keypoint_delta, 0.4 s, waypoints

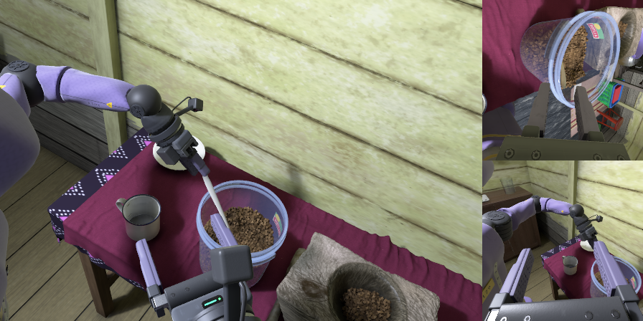R -11 359 221, -41 7 91, 90 -10 41, 68. L -4 627 554, 62 76 -19, 60 -61 -52, 27. Camera 864, 10 72 68, 99 -14 0

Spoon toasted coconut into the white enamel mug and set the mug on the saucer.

R500500500500500500500500500 L520526492499503503504497498
